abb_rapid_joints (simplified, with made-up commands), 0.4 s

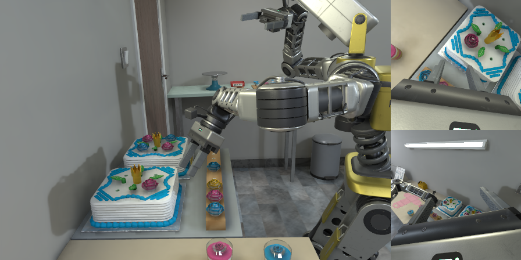R joints 81 47 -24 133 -97 65 19, 353 -71 1360, 57 82 -9, 80 -53 27, 110. L joints 103 66 -110 123 -124 89 105, 445 347 989, 41 41 -81, 71 -71 0, 52. Torso joints 427. Base. Camera 114 1044 1344, 38 -87 -31, -92 -38 -5
T_ROB_R: MoveAbsJ [81.4,47.1,-23.9,132.6,-97.4,64.6,19.1], v10, fine, tool0;
T_ROB_R: g_MoveTo 110.0;
T_ROB_L: MoveAbsJ [103.3,66.0,-110.0,123.4,-124.4,89.2,104.7], v10, fine, tool0;
T_ROB_L: g_MoveTo 51.8;
Set_torso [426.8];
Set_base [0.0,0.0,0.0];

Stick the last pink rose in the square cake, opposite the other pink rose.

T_ROB_R: MoveAbsJ [81.4,47.1,-24.0,132.6,-97.4,64.6,19.1], v10, fine, tool0;
T_ROB_L: MoveAbsJ [99.0,74.5,-112.3,137.2,-130.6,83.1,99.4], v200, fine, tool0;
